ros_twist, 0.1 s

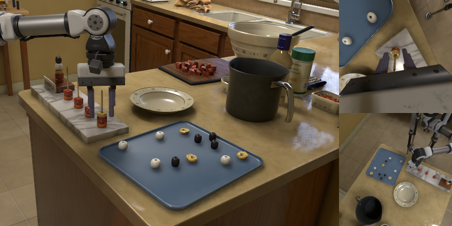R 656 13 61, -5 -10 -99, -87 49 0, 37. Camera 142 -720 466, 66 63 -41, 71 -70 7

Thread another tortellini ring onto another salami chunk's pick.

twist: {linear: {x: 0.025, y: 0.027, z: 0.069}, angular: {x: 0.00, y: 0.00, z: 0.00}}
gripper: {position: 0.037}
